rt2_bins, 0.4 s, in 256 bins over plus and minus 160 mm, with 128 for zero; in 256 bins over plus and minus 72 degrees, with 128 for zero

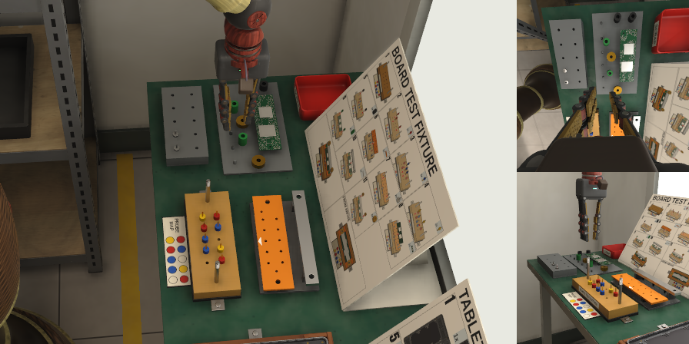R 637 -132 137, -2 0 -100, 86 -51 -1, 28. Camera -51 -949 1386, 41 44 -80, 79 -61 7

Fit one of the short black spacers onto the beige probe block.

0 189 169 114 128 128 128 201
